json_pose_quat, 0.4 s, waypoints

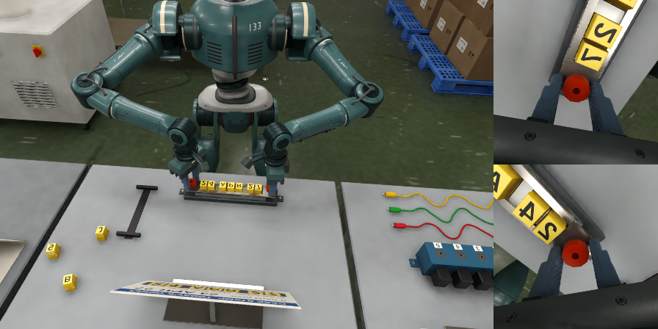R 414 -139 55, -1 1 -100, 81 -58 -1, 33. L 439 113 55, 1 -1 -100, -100 -7 -1, 33. Base. Camera 1100 9 822, -71 3 -71, 2 100 2
{"right": {"position": [0.414, -0.139, 0.055], "rotation": [0.006, -0.890, -0.456, 0.002], "gripper": 0.033}, "left": {"position": [0.439, 0.113, 0.055], "rotation": [0.000, -0.732, 0.681, -0.007], "gripper": 0.033}, "base": [0.000, 0.000, 0.000]}

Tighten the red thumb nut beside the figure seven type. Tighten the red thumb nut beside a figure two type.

{"right": {"rotation": [0.005, -0.606, -0.795, 0.000]}, "left": {"rotation": [-0.001, -0.950, 0.312, -0.003]}}
